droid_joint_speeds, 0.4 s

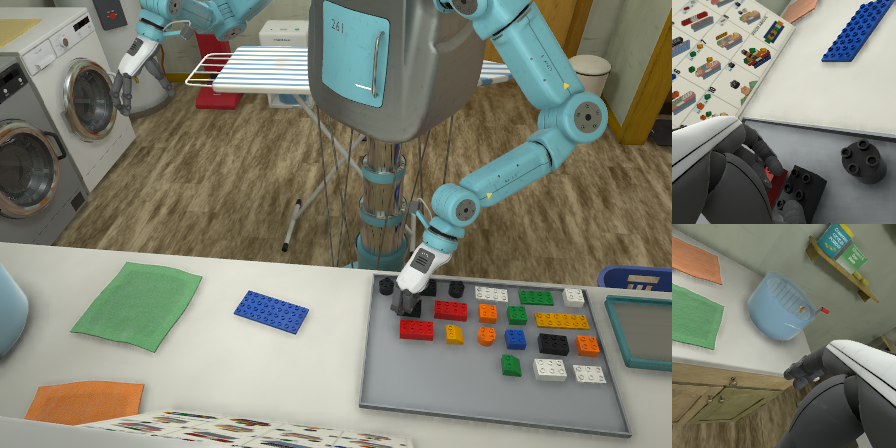R joints 30 45 -18 116 38 -89 30, 476 -308 282, 0 0 -100, 100 0 0, 96, tips 15 -12 123, 21 106 124, 4 106 125. L joints -20 44 -8 107 16 -44 36, 339 383 31, 0 0 -100, -99 -13 0, 18, tips 17 -24 106, 17 -70 107, 6 -43 74. Torso joints 508. Base. Camera 823 729 794, -48 -56 -68, -73 68 -5

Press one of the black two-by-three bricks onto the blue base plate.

[0.00, 0.00, 0.00, 0.00, 0.00, 0.00, 0.00, 0.00, 0.000, 0.000, 0.000, 0.000, 0.000, 0.000, 0.000, 0.000, 0.000, 0.02, -0.03, -0.03, -0.08, -0.01, 0.07, -0.02, 0.89, 0.000, -0.013, 0.000, 0.001, 0.013, 0.001, 0.000, 0.000, 0.000, 0.000, 0.000, 0.000, 0.000]
